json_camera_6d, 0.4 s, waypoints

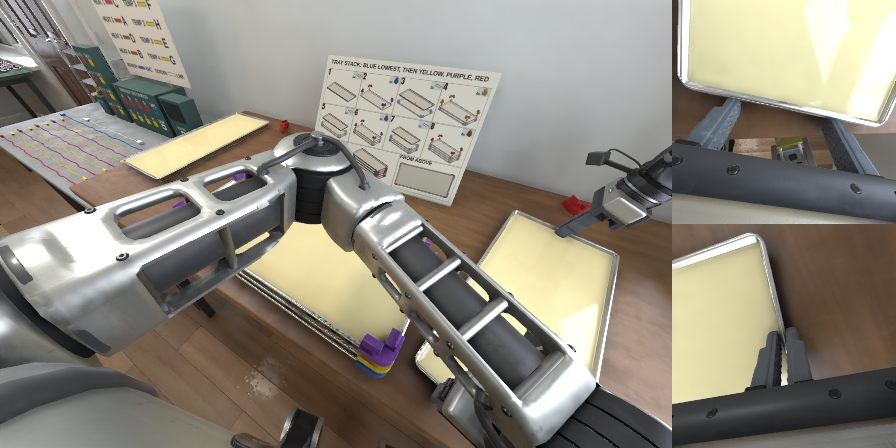R 502 14 519, -28 57 78, 70 -43 57, 7. L 171 253 289, 13 59 80, 71 50 -49, 87. Base. Camera 1280, 0 -70 -71
{"right": {"position": [0.502, 0.014, 0.519], "rotation": [-0.658, -0.701, 0.276, 0.700, -0.435, 0.566], "gripper": 0.007}, "left": {"position": [0.171, 0.253, 0.289], "rotation": [0.687, -0.633, 0.356, 0.714, 0.499, -0.491], "gripper": 0.087}, "base": [0.000, 0.000, 0.000]}

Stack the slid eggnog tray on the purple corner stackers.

{"right": {"position": [0.491, 0.015, 0.512], "rotation": [-0.661, -0.698, 0.276, 0.684, -0.409, 0.604], "gripper": 0.000}, "left": {"position": [0.182, 0.239, 0.292], "rotation": [0.667, -0.671, 0.323, 0.726, 0.489, -0.483], "gripper": 0.086}, "base": [0.000, 0.000, 0.000]}
